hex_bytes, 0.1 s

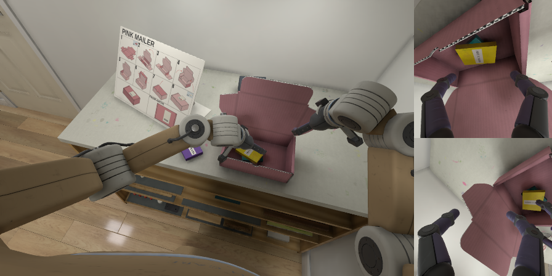R 298 431 389, 15 79 60, -80 46 -40, 90, tips 0 -53 146, 0 53 146. L 137 561 405, 41 79 45, -74 0 67, 104, tips 0 60 146, 0 -60 146. Base. Head 16 53. Camera 652, 0 80 60, 100 0 0

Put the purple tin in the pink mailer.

7FA8057FE80080080049680080080080080080088B8D77828417EF8692C0800800800800800800800800800800800
